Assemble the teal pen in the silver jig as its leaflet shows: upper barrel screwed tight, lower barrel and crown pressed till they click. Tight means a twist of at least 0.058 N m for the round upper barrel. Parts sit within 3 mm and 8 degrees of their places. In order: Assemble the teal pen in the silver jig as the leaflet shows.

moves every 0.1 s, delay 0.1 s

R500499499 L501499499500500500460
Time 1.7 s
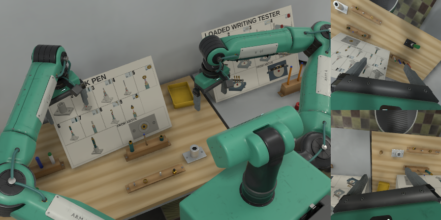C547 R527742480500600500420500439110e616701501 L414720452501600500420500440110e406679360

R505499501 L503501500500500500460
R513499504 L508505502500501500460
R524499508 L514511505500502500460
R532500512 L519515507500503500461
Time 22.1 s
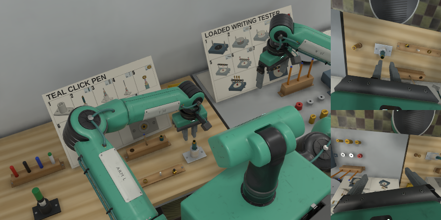C547 R582742502500600500420500440110e663722475 L504773466500600501408500462021e435691408

L455491507499500500500e480499484
L455492507
L456495506
L457497506
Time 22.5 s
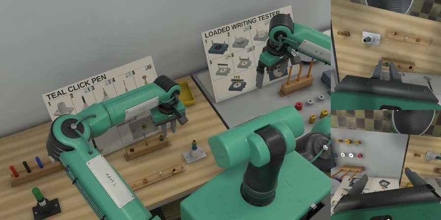C547 R582742502500600500420500440110e663722475 L485770470500600500408500462021e426692401

L462499505
L468501504
L474504503
L480506503
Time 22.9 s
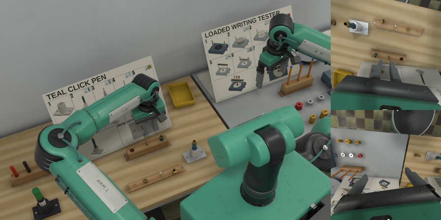C547 R582742502500600500420500440110e663722475 L471771472500600500408500462021e420695396

L487506501
L493506500
L497504499
L499502499
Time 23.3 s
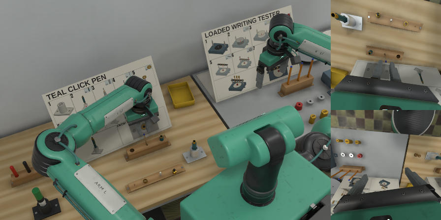C547 R582742502500600500420500440110e663722475 L467774473500600500408500462021e419696396

hold
L500500499
hold
hold
L500502499
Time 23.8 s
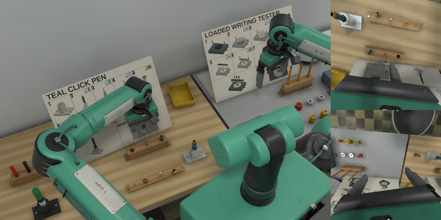C547 R582742502500600500420500440110e663722475 L467774473500600500408500462021e419697396

L500505499
L500508499
L500510498e502503504
L500509498
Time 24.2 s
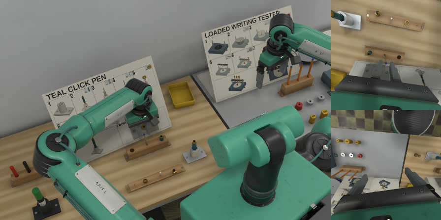C547 R582742502500600500420500440110e663722475 L467777473500600500408500462021e419698397

L500506499
L500504499
L500502499
hold
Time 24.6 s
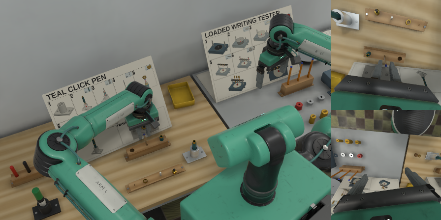C547 R582742502500600500420500440110e663722475 L467780473500600500408500462021e419699397

hold
L500499498500500500485
hold
hold
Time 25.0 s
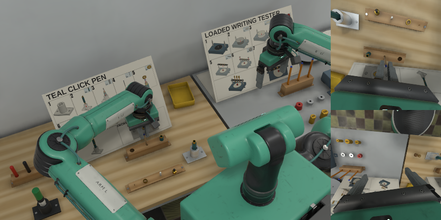C547 R582742502500600500420500440110e663722475 L467780473500600500408500462005e419699397

L499499499500500500497
hold
hold
L499499498500500501507
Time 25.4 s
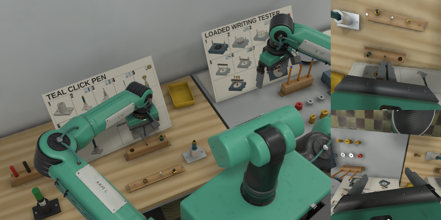C547 R582742502500600500420500440110e663722475 L467780473500600500408500462004e419699397

hold
hold
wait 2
L500493499
L500485499
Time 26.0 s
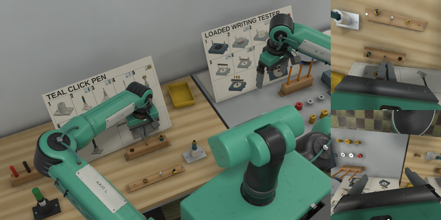C547 R582742502500600500420500440110e663722475 L467780473500600500408500462005e419699397

L500476498
L503471497
L518469495
L535469492
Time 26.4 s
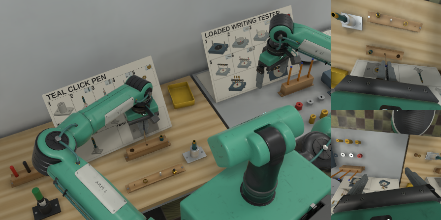C547 R582742502500600500420500440110e663722475 L467772473499600500408499462005e419695396

L546473490e520480510
L550476490e523480511
L550480490501500499500
L548483490
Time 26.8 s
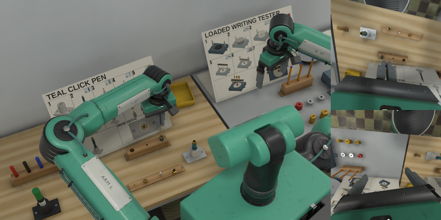C547 R582742502500600500420500440110e663722475 L488759469499600500408499462005e429685400

L543487490
L538491491500500500500
L530495493
L524499494
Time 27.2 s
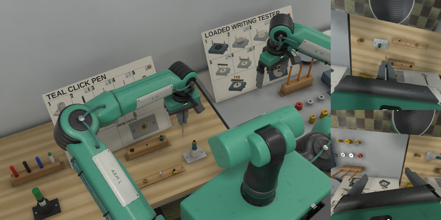C547 R582742502500600500420500440110e663722475 L506754466499600501408500462005e438681405

L517503495e512498507
L510504497
L504504498
L501503499
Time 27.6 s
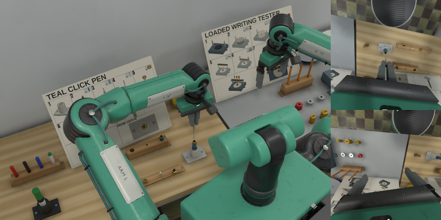C547 R582742502500600500420500440110e663722476 L512756464500600500408500462005e441681407

hold
hold
hold
L500502498
L500505498
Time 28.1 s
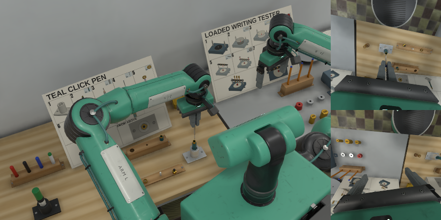C547 R582742502500600500420500440110e663722475 L512756465500600501408500462005e441681407

L500505499
L500504499
L500504498
L500504498
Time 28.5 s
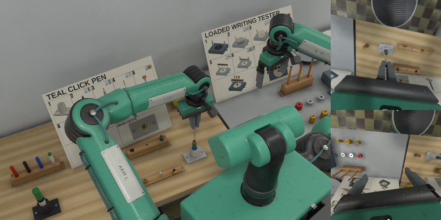C547 R582742502500600500420500440110e663722475 L512759465500600500408500462005e441682408

L499505498
L499507499
L500510499
L500515499
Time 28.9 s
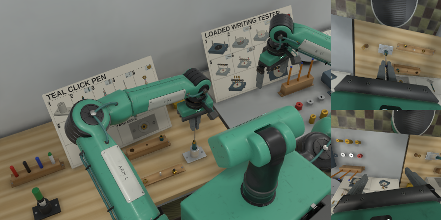C547 R582742502500600500420500440110e663722475 L512761464500600501408500462005e441683408

L500521498
L500524498
L500523499
L500521499e503508506
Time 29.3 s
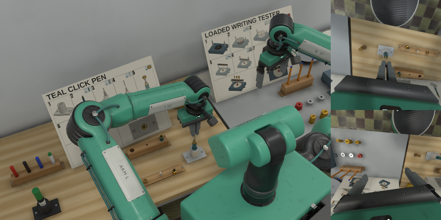C547 R582742502500600500420500440110e663722475 L512771464500600500408500462005e441689411

L500515499
L500510498
L500505498
L499502499
